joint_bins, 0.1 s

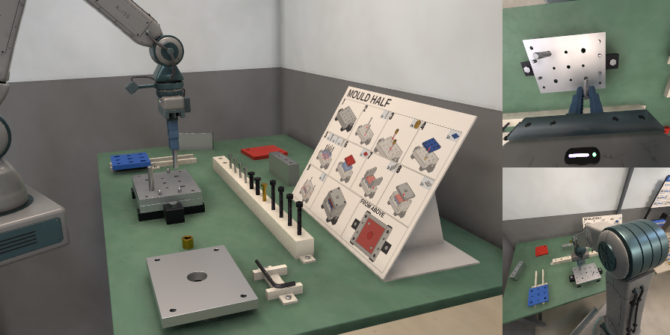R joints 11 14 -9 119 3 47 3, 449 -134 986, 0 0 -100, 42 91 0, 11. Torso joints 509. Base. Camera -189 -1102 1263, 65 70 -29, 73 -68 -3

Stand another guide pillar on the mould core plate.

128 128 128 128 128 128 128 0 128 128 128 128
